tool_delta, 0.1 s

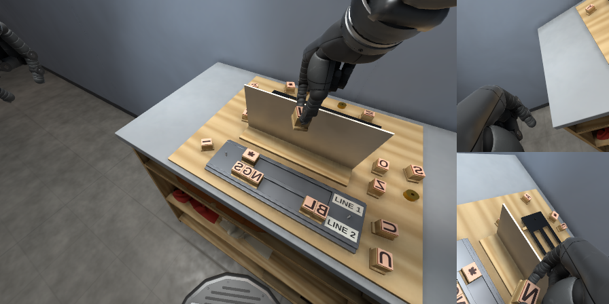R 122 196 251, -5 99 -9, 10 10 99, 14, tips 15 27 124, 15 67 125, 7 45 62, -10 43 56, -22 41 51. L -355 166 288, 0 100 0, -29 0 -96, 25, tips 15 -19 124, 15 -75 125, 6 -43 74, -10 -40 66, -21 -39 59. Base. Head 7 42. Camera 1272, -1 77 63, 100 2 0

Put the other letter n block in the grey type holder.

R526498550503502522486t501511497i502490497m500499501r500500501l500500500 L500500500500500500501t500500500i500500500m500500500r500500500l500500500 B500500500
